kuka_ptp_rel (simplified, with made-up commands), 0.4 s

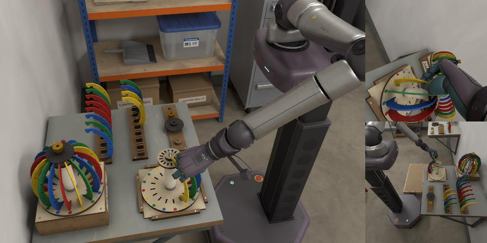R joints -92 84 -47 104 37 -4 15, 452 270 160, 25 -42 -87, 91 40 7, 0, tips 15 40 125, 25 54 126, 7 55 125, -9 38 59, -21 40 54. Torso joints 925. Base. Camera 593 923 991, -15 -72 -67, -98 19 1

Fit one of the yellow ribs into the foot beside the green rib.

PTP_REL {A1 -5.63, A2 6.65, A3 -4.76, A4 -1.73, A5 4.20, A6 5.70, A7 3.37}
